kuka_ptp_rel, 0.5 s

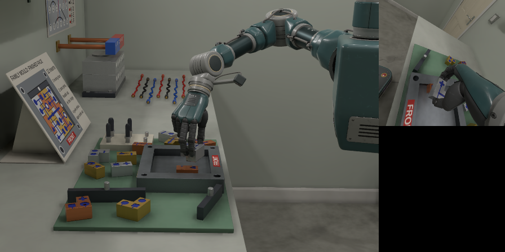R joints 106 56 -116 118 110 -41 -30, 439 -80 963, -1 0 -100, 19 98 0, 49, tips 16 13 125, 23 78 125, 7 78 125, -10 42 56, -22 41 51. Torso joints 697. Base. Camera 162 1100 1382, 23 -93 -29, -97 -25 2

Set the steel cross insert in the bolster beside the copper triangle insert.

PTP_REL {A1 -4.95, A2 -0.61, A3 3.41, A4 -3.13, A5 10.02, A6 -10.19, A7 -25.54}
GRIP(34.7)
